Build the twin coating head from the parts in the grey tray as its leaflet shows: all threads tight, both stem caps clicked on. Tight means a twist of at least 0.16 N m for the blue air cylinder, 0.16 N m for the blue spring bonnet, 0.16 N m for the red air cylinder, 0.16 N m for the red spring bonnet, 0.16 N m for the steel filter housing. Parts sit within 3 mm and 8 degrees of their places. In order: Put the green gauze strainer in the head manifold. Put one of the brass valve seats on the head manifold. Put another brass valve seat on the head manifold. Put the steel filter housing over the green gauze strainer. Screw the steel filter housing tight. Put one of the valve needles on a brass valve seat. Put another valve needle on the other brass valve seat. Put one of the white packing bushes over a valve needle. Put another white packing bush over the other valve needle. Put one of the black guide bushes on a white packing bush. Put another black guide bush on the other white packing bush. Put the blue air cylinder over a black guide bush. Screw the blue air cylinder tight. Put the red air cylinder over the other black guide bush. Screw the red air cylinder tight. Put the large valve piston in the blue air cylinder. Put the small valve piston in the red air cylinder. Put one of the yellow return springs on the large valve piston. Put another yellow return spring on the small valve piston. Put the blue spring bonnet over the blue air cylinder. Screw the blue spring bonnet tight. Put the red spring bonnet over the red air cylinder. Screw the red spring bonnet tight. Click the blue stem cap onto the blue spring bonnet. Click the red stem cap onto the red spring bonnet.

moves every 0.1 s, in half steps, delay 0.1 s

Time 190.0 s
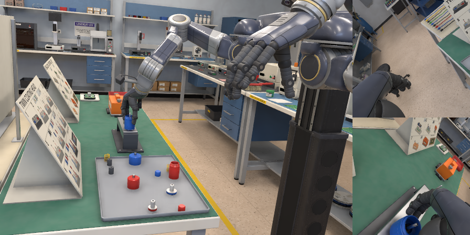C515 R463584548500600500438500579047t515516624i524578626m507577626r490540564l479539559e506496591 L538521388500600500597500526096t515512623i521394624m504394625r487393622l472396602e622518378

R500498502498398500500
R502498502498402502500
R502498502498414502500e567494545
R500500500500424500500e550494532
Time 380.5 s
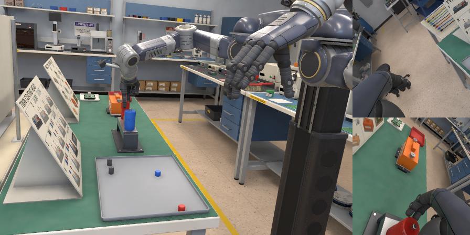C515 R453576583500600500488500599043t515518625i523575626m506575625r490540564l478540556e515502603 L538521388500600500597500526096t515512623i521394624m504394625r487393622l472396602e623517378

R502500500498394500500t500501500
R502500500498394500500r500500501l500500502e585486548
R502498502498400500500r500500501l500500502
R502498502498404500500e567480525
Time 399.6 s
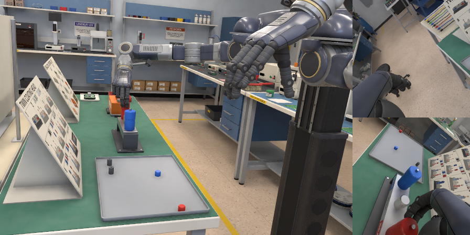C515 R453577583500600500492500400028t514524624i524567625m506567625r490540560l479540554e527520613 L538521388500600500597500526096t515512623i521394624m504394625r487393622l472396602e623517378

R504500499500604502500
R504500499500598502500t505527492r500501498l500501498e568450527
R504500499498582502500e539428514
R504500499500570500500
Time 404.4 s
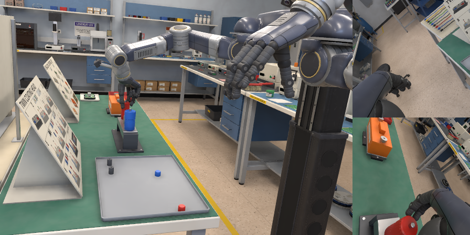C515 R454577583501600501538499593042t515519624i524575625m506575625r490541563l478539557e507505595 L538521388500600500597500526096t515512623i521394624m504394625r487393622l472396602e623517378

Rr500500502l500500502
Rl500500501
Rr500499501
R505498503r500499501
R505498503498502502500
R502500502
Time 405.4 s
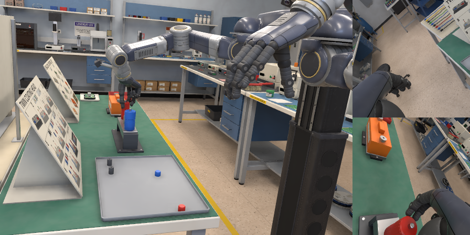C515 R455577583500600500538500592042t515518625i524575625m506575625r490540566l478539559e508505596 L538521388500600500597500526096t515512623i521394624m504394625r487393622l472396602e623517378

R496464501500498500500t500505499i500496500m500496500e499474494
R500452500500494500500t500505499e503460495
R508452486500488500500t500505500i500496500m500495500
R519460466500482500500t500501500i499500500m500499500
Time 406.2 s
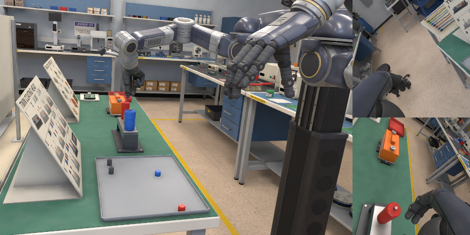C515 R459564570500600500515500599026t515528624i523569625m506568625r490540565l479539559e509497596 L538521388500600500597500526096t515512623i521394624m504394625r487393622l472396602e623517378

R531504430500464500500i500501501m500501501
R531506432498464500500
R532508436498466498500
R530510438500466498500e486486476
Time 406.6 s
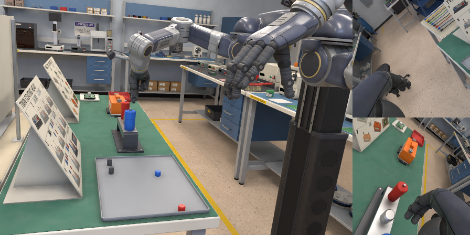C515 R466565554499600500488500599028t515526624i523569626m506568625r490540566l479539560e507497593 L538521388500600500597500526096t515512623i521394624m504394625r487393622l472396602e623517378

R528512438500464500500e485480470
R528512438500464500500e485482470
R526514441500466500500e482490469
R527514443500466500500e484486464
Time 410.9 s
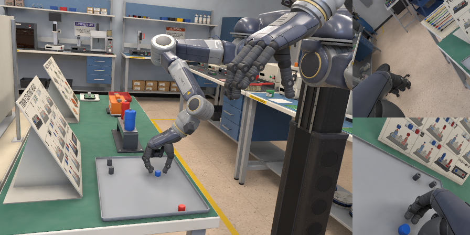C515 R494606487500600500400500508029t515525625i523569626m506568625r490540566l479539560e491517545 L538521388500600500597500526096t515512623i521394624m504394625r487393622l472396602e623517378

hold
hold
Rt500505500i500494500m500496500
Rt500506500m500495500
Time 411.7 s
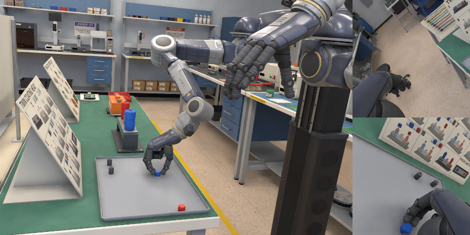C515 R494607487500600500400500508016t515531625i523561626m506563625r490540566l479539560e491517545 L538521388500600500597500526096t515512623i521394624m504394625r487393622l472396602e623517378

Ri500499499m500495500
Rt501506498i500495498m500499499
Rt502515496i499492498m500497498r500500498l500500498
Rt502517495i499492498m500496497r500500497
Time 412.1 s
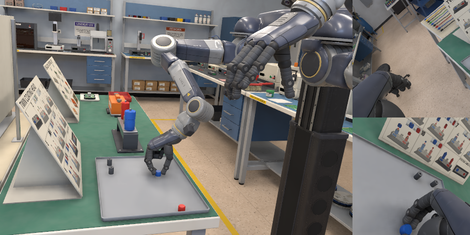C515 R494607487500600500400500508013t515531625i524559626m506558626r490540566l479539560e491517545 L538521388500600500597500526096t515512623i521394624m504394625r487393622l472396602e623517378

Rt502515496i498492498r500500497l501500497
Ri498491497m499494497r500500497
Rr500500497l501501498
Rr500500497l501500498
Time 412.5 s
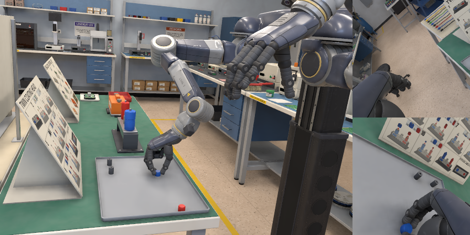C515 R494607487500600500400500508011t515533624i524558626m506559625r490540563l479539557e491517545 L538521388500600500597500526096t515512623i521394624m504394625r487393622l472396602e623517378

Rt502515495r500500497l500500498
Ri498491497l500500498
Rt503516495r500501497l500500498e500512510
Rl500501498e502532522
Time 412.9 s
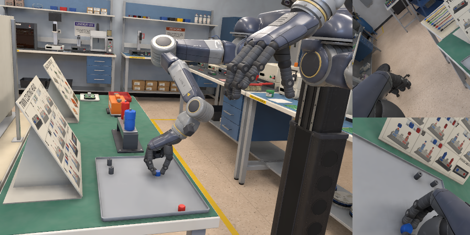C515 R494607487500600500400500508010t514533624i525558626m506559625r490540559l479540554e491517545 L538521388500600500597500526096t515512623i521394624m504394625r487393622l472396602e623517378

Rt503516495i497490497l500501498e504540526
R501492504m500493497r500501499e504526522
R501480504t503517494i497489496l500501499e501508518
R499456506r499501499e498488523
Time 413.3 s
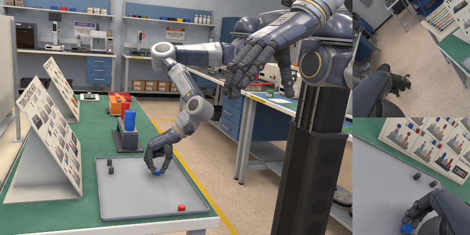C515 R494606487500600500400500508010t515533624i524558626m506559625r490541557l478541552e492523549 L538521388500600500597500526096t515512623i521394624m504394625r487393622l472396602e623517378

R494434515r499501499e497464527
R487424531t502518494r500501499
R480422546r500501499
R472426560
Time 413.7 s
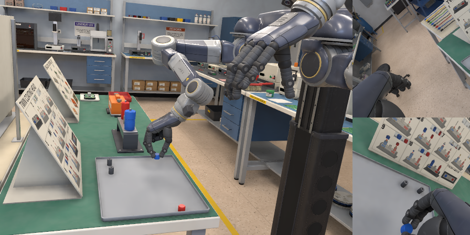C515 R492592491499600500400499508010t515534624i524558626m506559625r490542556l478542551e492517556 L538521387500600500597500526096t515512623i521394624m504394625r487393622l472396602e623517378

R467432569e521440590
R466440573e532442590
R464448575e541448596
R463454579e551456597
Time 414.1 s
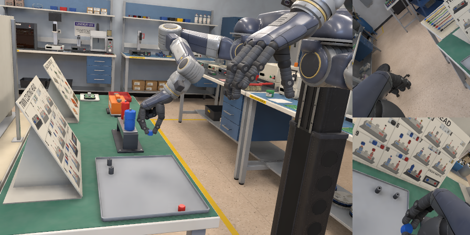C515 R485578506500600500400500508010t515534624i524558626m506559625r490543556l478542551e496505575 L538521388500600500597500526096t515512623i521394624m504394625r487393622l472396602e623517378

R461458582e560462591
R460464584e567494592
R458468586e572506587
R456472587
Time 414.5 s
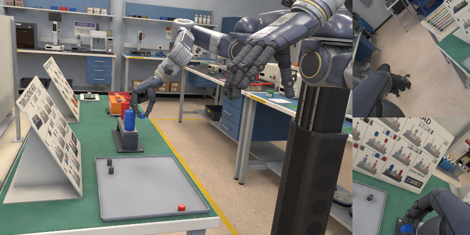C515 R475569524500600500400500507010t515534624i524558626m506559625r490543556l478542551e509498596 L538521388500600500597500526096t515512623i521394624m504394625r487393622l472396602e623517378

R458476586
R461484582e563490546
R464492573e553492536
R473500555
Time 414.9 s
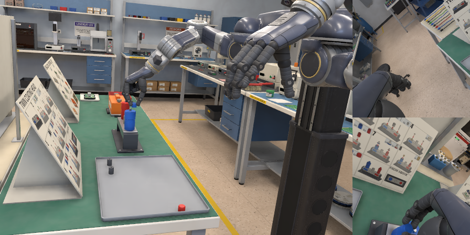C515 R466565542500600500400500508010t515534624i524558626m506559625r490543556l478542551e524497609 L538521388500600500597500526096t515512623i521394624m504394625r487393622l472396602e623517378

R486504535
R495504517
R499502506
hold
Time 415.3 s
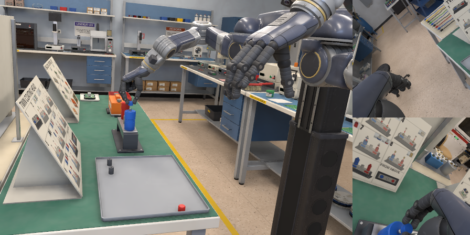C515 R463566548500600500400500508010t515534624i524558626m506559625r490543556l478542551e530498613 L538521388500600500597500526096t515512623i521394624m504394625r487393622l472396602e623517378

hold
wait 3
R504500499
hold
hold
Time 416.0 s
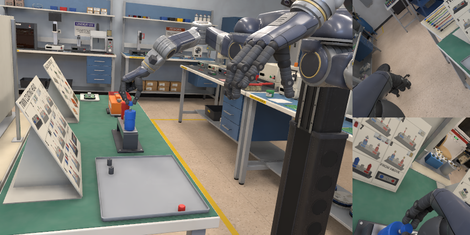C515 R463566548499600500400499508010t515534624i524558626m506559625r490543556l478542551e530498613 L538521388500600500597500526096t515512623i521394624m504394625r487393622l472396602e623517378

R502498500
Rt503518494i498488495
R502502500t503522492i497486494m500491496
R502510500t504523491i497486494
R502518498t504524491
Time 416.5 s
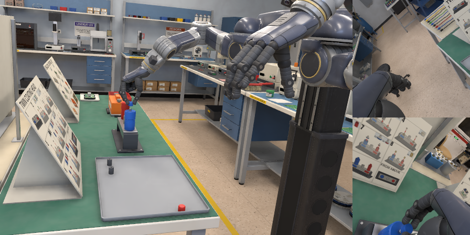C515 R463566548499600500400499508010t515534624i524557626m506559625r490543556l478542551e530498613 L538521388500600500597500526096t515512623i521394624m504394625r487393622l472396602e623517378

R502518500
R502516502
R502514502
R502512500
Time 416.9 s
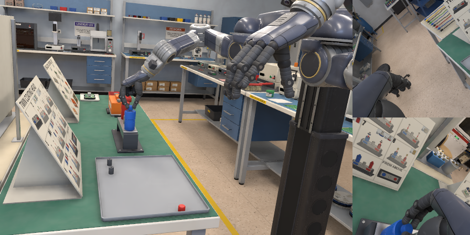C515 R463570548500600500400499508009t515534624i524557626m506559625r490543556l478542551e529501613 L538521388500600500597500526096t515512623i521394624m504394625r487393622l472396602e623517378

R502510500
R502512500
R500514500500500498500
R500514500e496500499
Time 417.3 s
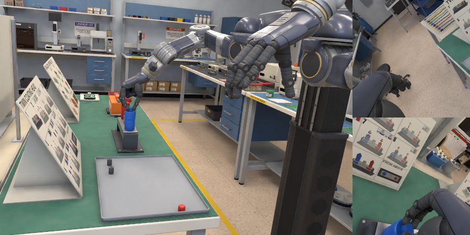C515 R463571548499600500400499508009t515534624i524557625m506559625r490543556l478542551e528502613 L538521388500600500597500526096t515512623i521394624m504394625r487393622l472396602e623517378

hold
R502512502
R502506502
R502500500
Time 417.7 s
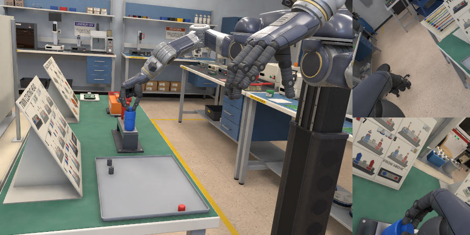C515 R463571548499600500400499508009t515534624i524556625m506559624r490543556l478542551e528502613 L538521388500600500597500526096t515512623i521394624m504394625r487393622l472396602e623517378

R502496500
R502492500
hold
hold
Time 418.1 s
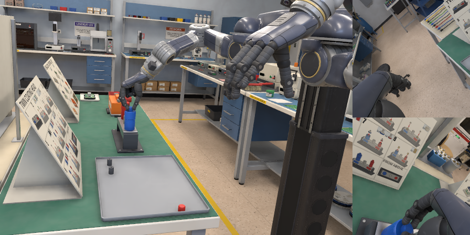C515 R463571548500600500400500508009t515534624i524556625m506559625r490543556l478542551e528501613 L537521388500600500597500526096t515512623i521394624m504394625r487393622l472396602e623517378

R504498499
hold
hold
hold
R502498500
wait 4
Rt501513496i498493498m500494498
Rt500501500i500499500m500499500
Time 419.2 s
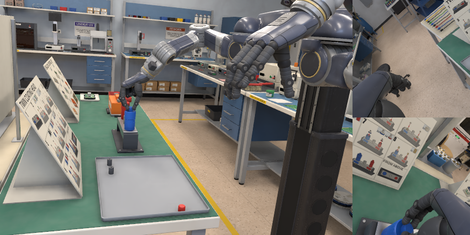C515 R463571548500600500400500508011t515533625i524558626m506560625r490543556l478542551e528501613 L538521388500600500597500526096t515512623i521394624m504394625r487393622l472396602e623517378

Rt500499500i500501500m500501500
Rt500498500i500502500m500503500
Rt500497499i500503499m500504499
Rt500495499i500507499m500506499r500499502l500499501
Rt500496500m500505500r500499504l500499504
Rt500498500i499504500m500502500l500499503
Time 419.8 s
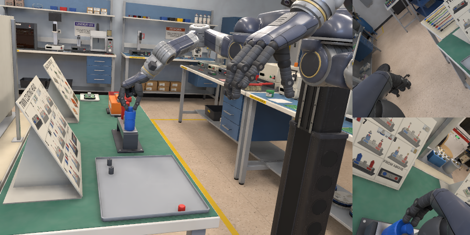C515 R463571548500600500400500508019t515529624i524561625m506564625r490542556l478541551e528501613 L538521388500600500597500526096t515512623i521394624m504394625r487393622l472396602e623517378

R502494502r500499506l501499505
R502480502m500499500r500500504l500500503
R505468495t500497500i500503500m500502500r500500503l500500503
R511464482r500500502l500500502
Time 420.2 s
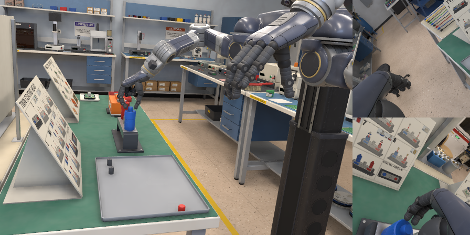C515 R463569548500600500400500508024t515527624i524566625m506566625r490541563l478540557e529500613 L538521388500600500597500526096t515512623i521394624m504394625r487393622l472396602e623517378

R521470458500498500500r500500502e477482482
R533480431500496500500e456496471
R540492414r500499501
R541504408500496500500r500499501l501499501
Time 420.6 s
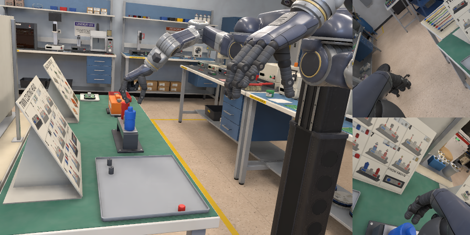C515 R467563539500600500400500506029t515525624i524568625m506568625r490541565l478540559e524497609 L538521388500600500597500526096t515512623i521394624m504394625r487393622l472396602e623517378

R543510405500496500500
R543514407500496500500e426508421
R543516407500496500500e430506413
R543518407500496500500e435512408
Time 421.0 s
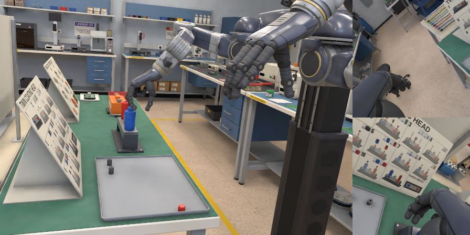C515 R476565518500600500400500504029t515525624i524568625m506568625r490540566l479539559e508500595 L538521388500600500597500526096t515512623i521394624m504394625r487393622l472396602e623517378

R543520409500496500500e444518398
R543522409500496500500e452522395
R543524409500494500500e461526393
R541526410500494500500e471528391
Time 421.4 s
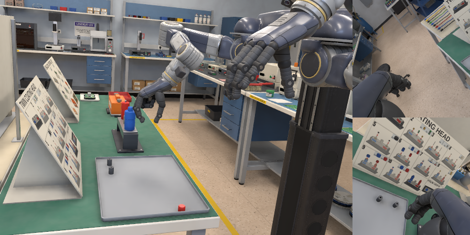C515 R485569498500600500400500501029t515525624i524568625m506568625r490540566l479539559e495503573 L538521388500600500597500526096t515512623i521394624m504394625r487393622l472396602e623517378

R542528412500496500500e481530392
R542530412498496500500e492526392
R542532412498496500500e499528397
R540534414500496500500e507530401
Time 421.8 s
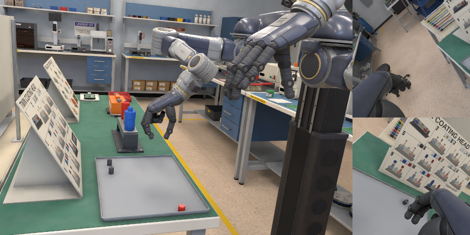C515 R494576477500600500400500497029t515525624i524568625m506568625r490540566l479539559e491509549 L538521388500600500597500526096t515512623i521394624m504394625r487393622l472396602e623517378

R540538416500494500500e516532404
R540538416e523528407
R538542416498496500500e528530414
R539546418498496500500e534544423
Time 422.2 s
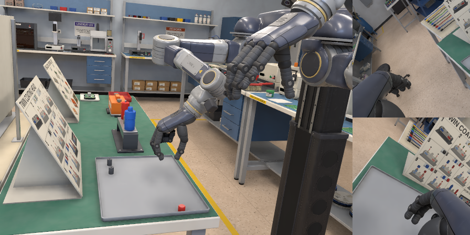C515 R503584458500600501400500494029t515525624i524568625m506568625r490540566l479539559e494516527 L538521388500600500597500526096t515512623i521394624m504394625r487393622l472396602e623517378

R536548425498496500500
R533552433
R526546449498498500500
R515534469
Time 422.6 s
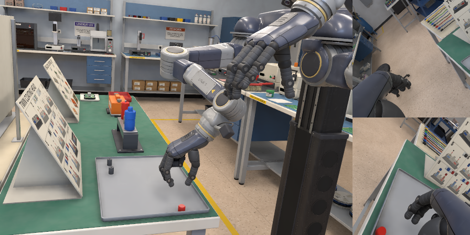C515 R510595441500600501400500491029t515525624i524568625m506568625r490540566l479539559e503525511 L538521388500600500597500526096t515512623i521394624m504394625r487393622l472396602e623517378

R508520486498498500500
hold
hold
hold
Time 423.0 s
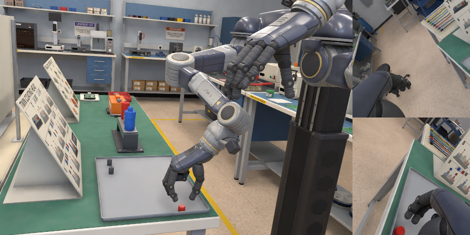C515 R512600436500600500400500490029t515525624i524568625m506568625r490540566l479539559e506528507 L538521388500600500597500526096t515512623i521394624m504394625r487393622l472396602e623517378

hold
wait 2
R501498504
R499498504
hold
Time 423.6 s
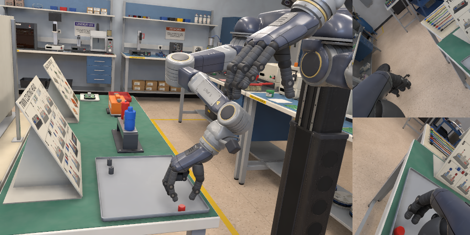C515 R512600436500600500400500490029t515525624i524568625m506568625r490540566l479539559e506528507 L538521388500600500597500526096t515512623i521394624m504394625r487393622l472396602e623517378

hold
hold
R502504502
R502512502
R502524502e507508493
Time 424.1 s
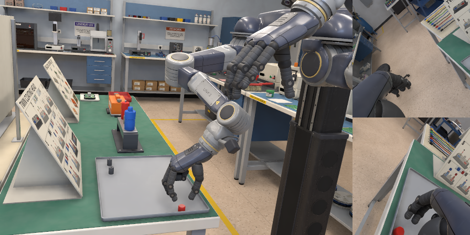C515 R512600436500600500400500490029t515525624i524568625m506568625r490540566l479539559e506528507 L538521388500600500597500526096t515512623i521394624m504394625r487393622l472396602e623517378

R502530502e507508493
R502524502
R501516504
hold
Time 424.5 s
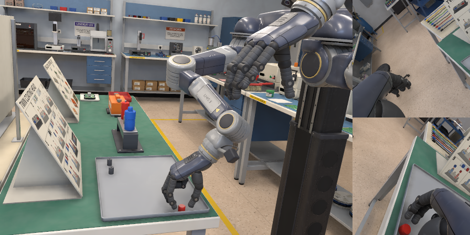C515 R512606436500600500400500490029t515525624i524568625m506568625r490540566l479539559e507530506 L538521388500600500597500526096t515512623i521394624m504394625r487393622l472396602e623517378

hold
Rt500504500i500497500m500497500
Ri500496500m500496500
Rt500504500i500496500
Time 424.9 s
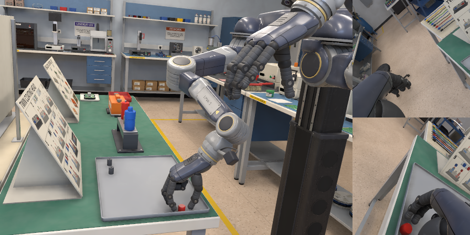C515 R512607436500600500400500490028t515525624i524568625m506568625r490540566l479539559e507531506 L538521388500600500597500526096t515512623i521394624m504394625r487393622l472396602e623517378

Rt500504500i500496500m500496500
Ri500496500m500496500
Rt500503500i500496500m500496500
Rt500503500i500496500m500496500
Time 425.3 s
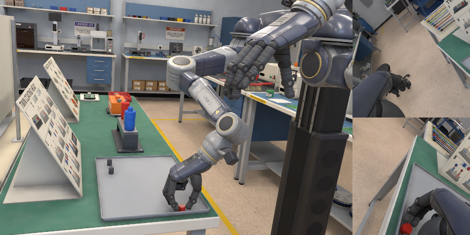C515 R512607436500600500400500490017t515530624i524562625m506563625r490540566l479539559e507531506 L538521388500600500597500526096t515512623i521394624m504394625r487393622l472396602e623517378

Rt500504500i500495500m500496500
Rt500499500i500501500m500496500
R502500502t501506498i499498499m500499499
Rt501513496i499495498m500497498r500500497l500500498
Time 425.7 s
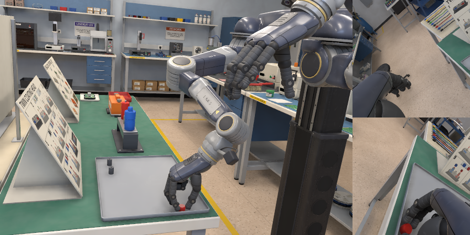C515 R512607436500600500400500490014t515531625i524560626m506559625r490540566l479539559e507531506 L538521388500600500597500526096t515512623i521394624m504394625r487393622l472396602e623517378

Rl501500497
Rt501511497i499494498m500496498r500500497
Rm500495498r500500497l501501497
Ri498493498r500500497
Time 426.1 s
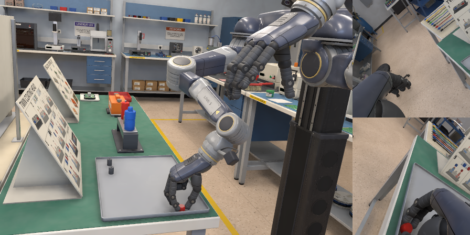C515 R512607436500600500400500490012t515533624i524560625m506560625r490540563l479539557e507531506 L538521388500600500597500526096t515512623i521394624m504394625r487393622l472396602e623517378

Rt501511497r500500497l500500498
Rm500494498r500500497l500500498
R500496502t501512497l500500498
R500486502t501513496r500501498l500501498
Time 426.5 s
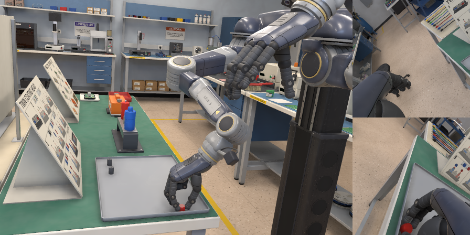C515 R512607436500600500400500490012t515533624i523560625m506559625r490540559l479540554e507531506 L538521388500600500597500526096t515512623i521394624m504394625r487393622l472396602e623517378

R501470504r500501498
R496448515m500494497l500501499
R491428528t501514495i499492497r499501499l500501499e474462525
R484420547m500493497e466456540
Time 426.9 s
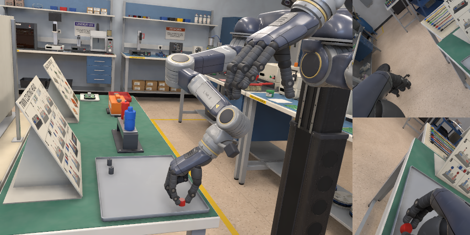C515 R512601437500600500400500490011t515533624i523560625m506559625r490541557l479541552e505528508 L538521387500600500597500526096t515512623i521394624m504394625r487393622l472396602e623517378

R477424565t501515495r500501499l500501499e461456557
R471434578r500502499e460462574
R468442585e464466583
R467450589e470466586
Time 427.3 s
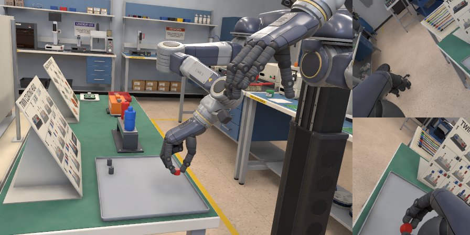C515 R507585450500600499401500490011t515533624i524559625m506559625r490542556l478542551e497519520 L538521388500600500597500526096t515512623i521394624m504394625r487393622l472396602e623517378

R467458591e475468593
R467462593e482472598
R465464593e492476605
R464468596e501476609
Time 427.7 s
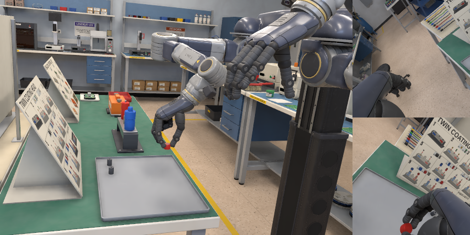C515 R499575469500600499400500490011t515533624i524559625m506559625r490543556l478542551e491512541 L538521388500600500597500526096t515512623i521394624m504394625r487393622l472396602e623517378

R464472597e511474612
R464474597e522476614
R464476597e533482620
R462478598e545484620
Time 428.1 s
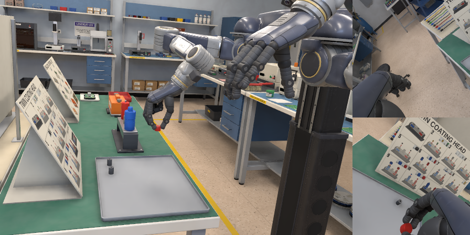C515 R491569490500600500400500490011t515533624i524559625m506559625r490543556l478542551e493507567 L538521388500600500597500526096t515512623i521394624m504394625r487393622l472396602e623517378

R464480597e556484616
R464482597e567482608
R464484597e576486601
R462484598e583492591
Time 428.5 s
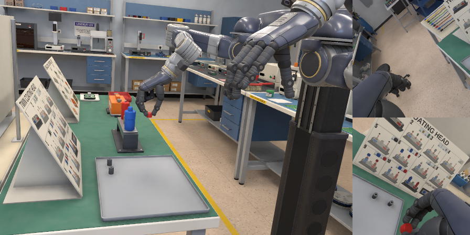C515 R482565511500600500400500490011t515533624i524559625m506559625r490543556l478542551e505503592 L538521388500600500597500526096t515512623i521394624m504394625r487393622l472396602e623517378

R462488600e587496580
R462490600e586500566
R462490600e584500555
R462492598e579502545
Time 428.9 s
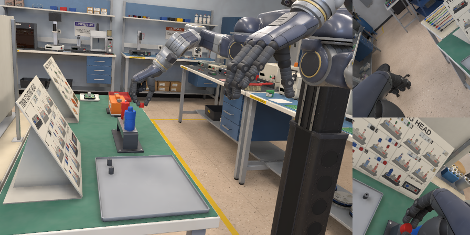C515 R474562532500600500401500490011t515533624i524559625m506559625r490543556l478542551e524502610 L538521388500600500597500526096t515512623i521394624m504394625r487393622l472396602e623517378

R464496597e571504535
R464498597e564506528
R462500600e557508523
R462504600e543514515
